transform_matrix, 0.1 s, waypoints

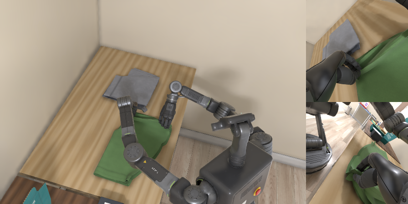R 527 -91 34, -9 13 -99, -55 82 16, 1, tips 14 43 122, 16 60 125, 4 59 124, -13 55 122, -27 56 109. L 701 34 34, -3 5 -100, -56 83 6, 0, tips 16 -48 121, 22 -58 126, 4 -54 124, -13 -50 122, -28 -52 109. Base. Camera -199 788 1424, 48 -49 -73, -64 -76 9
right matrix: -0.828 -0.554 -0.088 0.527 -0.561 0.818 0.130 -0.091 0.000 0.157 -0.988 0.034; gripper: 0.001; thumb: 0.014 0.043 0.122; index: 0.016 0.060 0.125; middle: 0.004 0.059 0.124; ring: -0.013 0.055 0.122; little: -0.027 0.056 0.109
left matrix: -0.827 -0.562 -0.031 0.701 -0.562 0.825 0.052 0.034 -0.003 0.060 -0.998 0.034; gripper: 0.000; thumb: 0.016 -0.048 0.121; index: 0.022 -0.058 0.126; middle: 0.004 -0.054 0.124; ring: -0.013 -0.050 0.122; little: -0.028 -0.052 0.109
base: 0.000 0.000 0.000

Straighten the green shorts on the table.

right matrix: -0.828 -0.554 -0.088 0.528 -0.561 0.816 0.139 -0.093 -0.005 0.164 -0.986 0.026; gripper: 0.000; thumb: 0.020 0.077 0.101; index: 0.020 0.038 0.116; middle: 0.005 0.048 0.120; ring: -0.012 0.054 0.122; little: -0.027 0.057 0.109
left matrix: -0.827 -0.561 -0.039 0.703 -0.562 0.825 0.062 0.032 -0.003 0.074 -0.997 0.026; thumb: 0.021 -0.078 0.101; index: 0.019 -0.032 0.114; middle: 0.005 -0.043 0.119; little: -0.028 -0.053 0.109
